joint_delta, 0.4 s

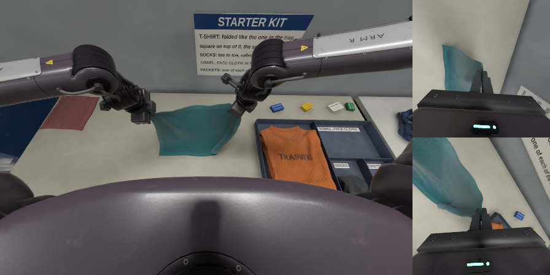R joints 116 36 -120 121 -64 -12 -63, 483 -127 261, 39 1 -92, 75 -58 32, 3. L joints 108 60 -110 128 -73 -18 69, 458 223 261, 39 2 -92, 92 4 39, 3. Torso joints 846. Base. Head 0 63. Camera 119 1 717, 45 0 -89, 0 -100 0

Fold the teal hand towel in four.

R550526497541491504341497 L527520521511479510478497 B500500500 E500500
